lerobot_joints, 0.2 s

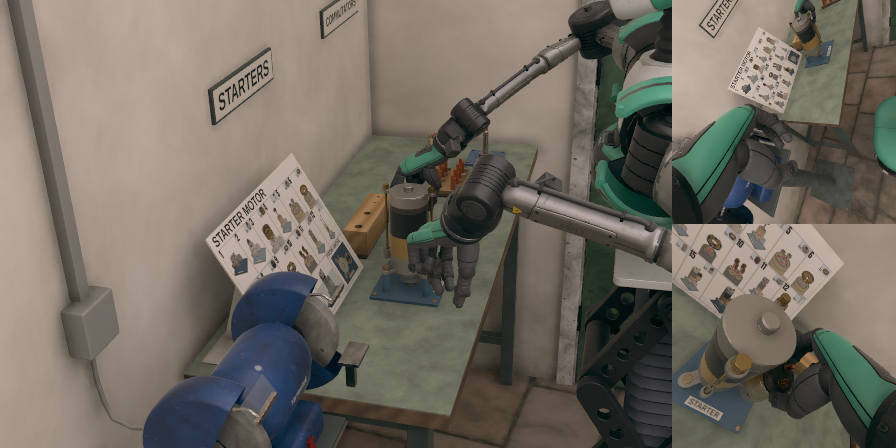R joints 93 70 -117 116 40 -47 68, 469 -263 166, 2 -2 -100, 100 5 2, 38, tips 14 19 124, 24 72 125, 5 73 125, -10 43 56, -22 42 50. L joints 101 120 -89 130 117 -72 -41, 273 371 343, 0 -1 -100, -64 77 -1, 24, tips 15 -27 124, 23 -67 125, 6 -66 125, -10 -41 66, -21 -39 60. Torso joints 391. Base. Camera 75 1404 956, 29 -85 -44, -95 -30 -5
{"right_j1.pos": 93.0, "right_j2.pos": 69.9, "right_j3.pos": -116.7, "right_j4.pos": 116.5, "right_j5.pos": 40.3, "right_j6.pos": -46.7, "right_j7.pos": 67.6, "right_grip.pos": 40, "right_thumb_x.pos": 13.7, "right_thumb_y.pos": 19.2, "right_thumb_z.pos": 123.8, "right_index_x.pos": 23.6, "right_index_y.pos": 71.8, "right_index_z.pos": 125.0, "right_middle_x.pos": 5.3, "right_middle_y.pos": 73.1, "right_middle_z.pos": 125.2, "right_ring_x.pos": -10.0, "right_ring_y.pos": 43.0, "right_ring_z.pos": 55.8, "right_little_x.pos": -22.0, "right_little_y.pos": 41.6, "right_little_z.pos": 50.5, "left_j1.pos": 100.8, "left_j2.pos": 120.2, "left_j3.pos": -88.9, "left_j4.pos": 130.1, "left_j5.pos": 116.7, "left_j6.pos": -71.9, "left_j7.pos": -41.5, "left_grip.pos": 25, "left_thumb_x.pos": 14.7, "left_thumb_y.pos": -27.4, "left_thumb_z.pos": 124.0, "left_index_x.pos": 23.4, "left_index_y.pos": -67.2, "left_index_z.pos": 125.0, "left_middle_x.pos": 6.2, "left_middle_y.pos": -66.5, "left_middle_z.pos": 124.7, "left_ring_x.pos": -9.8, "left_ring_y.pos": -40.5, "left_ring_z.pos": 66.0, "left_little_x.pos": -21.1, "left_little_y.pos": -39.2, "left_little_z.pos": 59.8, "t1.pos": 391.2, "forward.pos": 0.0, "left.pos": 0.0, "turn_left.pos": 0.0}

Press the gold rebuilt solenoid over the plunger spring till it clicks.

{"right_j1.pos": 93.5, "right_j2.pos": 70.3, "right_j3.pos": -116.4, "right_j4.pos": 116.9, "right_j5.pos": 41.5, "right_j6.pos": -47.3, "right_j7.pos": 66.6, "right_grip.pos": 24, "right_thumb_x.pos": 19.4, "right_thumb_y.pos": 60.3, "right_thumb_z.pos": 108.5, "right_index_x.pos": 21.3, "right_index_y.pos": 51.9, "right_index_z.pos": 119.4, "right_middle_x.pos": 5.3, "right_middle_y.pos": 51.9, "right_middle_z.pos": 117.4, "right_ring_x.pos": -10.3, "right_ring_y.pos": 42.3, "right_ring_z.pos": 55.8, "right_little_x.pos": -21.5, "right_little_y.pos": 41.6, "right_little_z.pos": 50.9, "left_j1.pos": 100.8, "left_j2.pos": 120.4, "left_j3.pos": -88.9, "left_j4.pos": 130.2, "left_j5.pos": 116.7, "left_j6.pos": -72.0, "left_j7.pos": -41.5, "left_grip.pos": 26, "left_thumb_x.pos": 14.5, "left_thumb_y.pos": -27.3, "left_thumb_z.pos": 124.0, "left_index_x.pos": 23.4, "left_index_y.pos": -67.2, "left_index_z.pos": 125.0, "left_middle_x.pos": 6.2, "left_middle_y.pos": -66.6, "left_middle_z.pos": 124.7, "left_ring_x.pos": -9.8, "left_ring_y.pos": -40.5, "left_ring_z.pos": 66.0, "left_little_x.pos": -20.8, "left_little_y.pos": -39.2, "left_little_z.pos": 59.9, "t1.pos": 391.3, "forward.pos": -0.2, "left.pos": -0.1, "turn_left.pos": 0.0}
